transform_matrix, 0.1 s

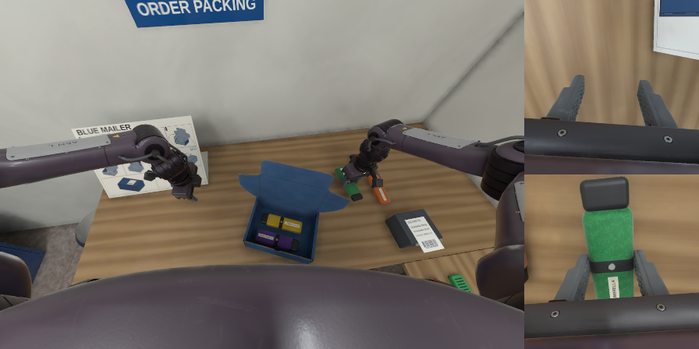R 527 -363 64, 0 0 -100, -28 96 0, 47. L 447 239 143, 16 -1 -99, 99 -4 16, 58. Base. Head 0 57. Camera 126 -1 755, 54 0 -84, 0 -100 0
right matrix: -0.961 -0.277 0.002 0.527 -0.277 0.961 0.005 -0.363 -0.003 0.004 -1.000 0.064; gripper: 0.047
left matrix: 0.044 0.987 0.157 0.447 0.999 -0.043 -0.012 0.239 -0.005 0.158 -0.987 0.143; gripper: 0.058
base: 0.000 0.000 0.000
head: 0.001 1.002

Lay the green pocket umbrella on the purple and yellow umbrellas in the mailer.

right matrix: -0.961 -0.277 0.001 0.526 -0.277 0.961 0.004 -0.332 -0.002 0.003 -1.000 0.081; gripper: 0.037
left matrix: 0.044 0.986 0.159 0.447 0.999 -0.042 -0.012 0.239 -0.005 0.160 -0.987 0.143
